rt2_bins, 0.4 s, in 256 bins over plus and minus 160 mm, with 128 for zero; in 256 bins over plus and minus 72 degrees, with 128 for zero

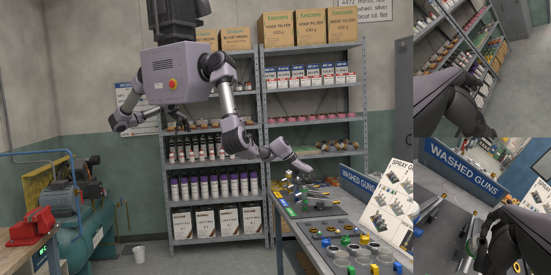R 294 -462 127, 0 2 -100, 49 -87 -1, 6, tips 16 30 105, 22 59 106, 5 44 67, -12 41 60, -27 38 54. L 401 360 362, 0 0 -100, -100 0 0, 96, tips 15 12 123, 26 -105 124, 5 -106 125, -16 -106 122, -40 -102 103. Base. Camera -1148 -1056 583, 78 62 -13, 61 -79 -8

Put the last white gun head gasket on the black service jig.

0 131 126 139 127 127 128 233 128 128 128 128 128 128 128 128 131 128 128 130 128 128 130 128 128 128 128 128 128 0 128 128 128 128 128 128 128 128 128 128 128 128 128 128 128 128 128 128
